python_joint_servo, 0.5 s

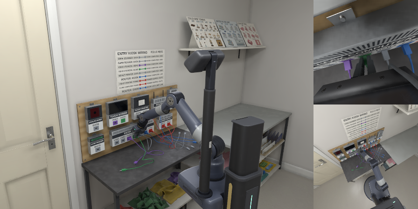R joints -17 56 61 -1 31 3, 721 195 97, 51 14 -85, 26 -97 0, 11. Torso joints 442. Base. Camera -829 842 820, 85 -46 -27, -48 -88 0
arm.servo_j([-0.291, 0.974, 1.069, -0.024, 0.542, 0.045])
arm.gripper.move(0.011)
torso.move(0.442)
base.move(0.000, 0.000, 0.000)

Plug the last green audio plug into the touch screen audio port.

arm.servo_j([-0.290, 0.971, 1.072, -0.024, 0.542, 0.044])
arm.gripper.move(0.022)
